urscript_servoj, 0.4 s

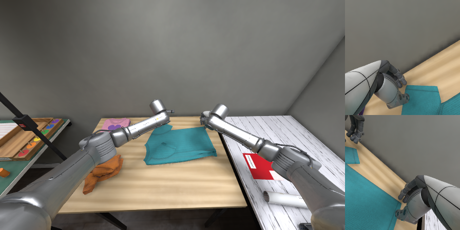R joints 43 41 -49 87 32 -60 44, 754 -241 56, 1 -1 -100, 99 12 1, 26, tips 15 29 134, 25 72 135, 7 72 135, -11 72 131. L joints 58 17 -61 62 25 -65 66, 813 60 57, 1 1 -100, -99 -11 -1, 24, tips 15 -32 134, 25 -72 136, 6 -72 136, -12 -72 131. Torso joints 748. Base. Camera 142 -4 676, 76 -2 -65, -3 -100 0
servoj([0.7425, 0.7072, -0.8568, 1.5121, 0.5638, -1.0392, 0.7704]) # right
rq_move(191) # right
set_thumb([0.015, 0.029, 0.134]) # right
set_index([0.025, 0.072, 0.135]) # right
set_middle([0.007, 0.072, 0.135]) # right
set_ring([-0.011, 0.072, 0.131]) # right
servoj([1.0201, 0.3038, -1.0561, 1.0765, 0.4291, -1.1351, 1.1598]) # left
rq_move(196) # left
set_thumb([0.015, -0.032, 0.134]) # left
set_index([0.025, -0.072, 0.136]) # left
set_middle([0.006, -0.072, 0.136]) # left
set_ring([-0.012, -0.072, 0.131]) # left
set_torso([0.748])
set_base([0.000, 0.000, 0.0000])

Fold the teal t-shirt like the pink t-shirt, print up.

servoj([0.7408, 0.6560, -0.8720, 1.4046, 0.5383, -0.9662, 0.7514]) # right
rq_move(190) # right
set_thumb([0.015, 0.030, 0.134]) # right
set_index([0.025, 0.073, 0.135]) # right
set_middle([0.007, 0.072, 0.136]) # right
set_ring([-0.011, 0.073, 0.131]) # right
servoj([1.0195, 0.2529, -1.0731, 0.9395, 0.4174, -1.0372, 1.1508]) # left
rq_move(192) # left
set_thumb([0.015, -0.030, 0.134]) # left
set_index([0.025, -0.072, 0.135]) # left
set_middle([0.006, -0.071, 0.135]) # left
set_ring([-0.012, -0.073, 0.131]) # left
